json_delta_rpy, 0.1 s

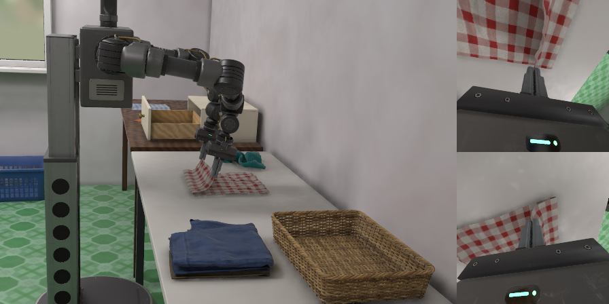R 454 -104 82, -23 0 -97, -97 0 23, 2. L 451 151 83, -23 0 -97, -97 0 23, 2. Base. Camera 48 -2016 666, 22 94 -24, 97 -22 6

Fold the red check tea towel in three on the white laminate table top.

{"right": {"position": {"x": 4.9, "y": 0.2, "z": -4.5}, "rotation": {"roll": 0.0, "pitch": 0.8, "yaw": 0.0}, "grip": 0.03}, "left": {"position": {"x": 5.7, "y": -0.2, "z": -4.0}, "rotation": {"roll": -0.2, "pitch": 1.2, "yaw": 0.0}, "grip": 0.03}}
